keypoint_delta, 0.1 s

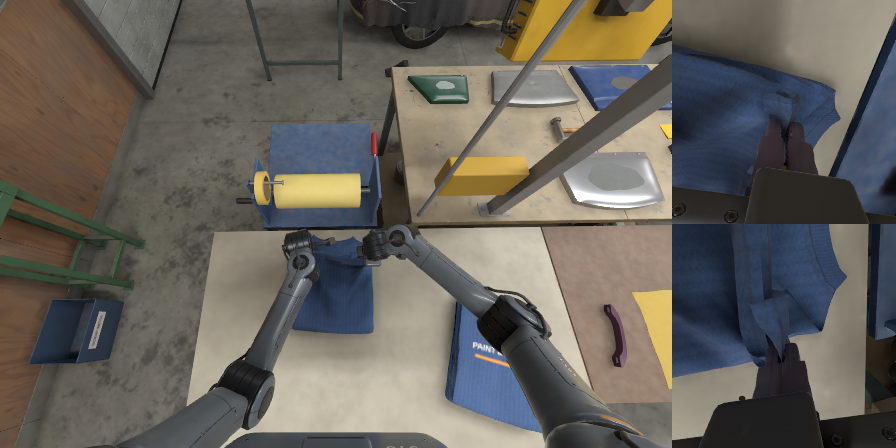R 111 894 231, 0 99 14, -2 -14 99, 4. L -101 894 238, 0 99 14, -2 -14 99, 7. Base. Head 0 69. Camera 980, 0 93 36, 100 0 0

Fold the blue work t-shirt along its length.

R501501501499500504499501496 L500501500500500496500499505 B500500500
